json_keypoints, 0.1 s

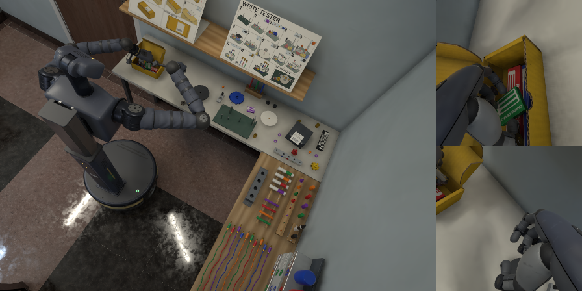R 500 -227 963, 0 0 -100, 98 18 0, 18, tips 17 23 106, 17 69 108, 6 44 74, -10 40 66, -22 39 59. L 577 21 822, 12 6 -99, -41 91 0, 27, tips 15 -18 107, 17 -75 107, 6 -45 63, -10 -42 56, -22 -42 51. Base. Camera -444 -734 2324, 42 7 -90, 40 -91 12
{"right": {"points": [499.4, -226.9, 1082.7, 480.8, -230.5, 962.6, 518.3, -223.8, 962.7], "thumb": [17.1, 23.5, 106.1], "index": [17.4, 69.4, 107.6], "middle": [6.2, 43.7, 74.2], "ring": [-9.9, 40.4, 66.0], "little": [-21.6, 38.8, 59.3]}, "left": {"points": [562.1, 14.7, 941.4, 567.4, 42.8, 822.5, 586.4, 0.1, 822.4], "thumb": [15.4, -18.3, 106.8], "index": [16.6, -75.3, 107.1], "middle": [6.3, -44.8, 62.9], "ring": [-9.8, -42.5, 55.7], "little": [-22.2, -42.0, 50.8]}, "base": [0.0, 0.0, 0.000]}

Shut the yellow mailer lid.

{"right": {"points": [499.3, -226.8, 1082.7, 480.6, -230.4, 962.7, 518.4, -223.6, 962.7], "thumb": [17.0, 23.6, 106.9], "index": [17.4, 69.5, 107.5], "middle": [6.2, 43.7, 74.3], "ring": [-10.0, 40.3, 66.1], "little": [-20.9, 38.9, 58.6]}, "left": {"points": [562.1, 14.7, 941.4, 567.3, 43.1, 822.6, 586.6, -0.2, 822.5], "thumb": [15.4, -18.1, 106.7], "index": [16.6, -75.6, 107.1], "middle": [6.3, -43.2, 68.4], "ring": [-9.8, -42.0, 58.7], "little": [-21.6, -41.0, 53.8]}}
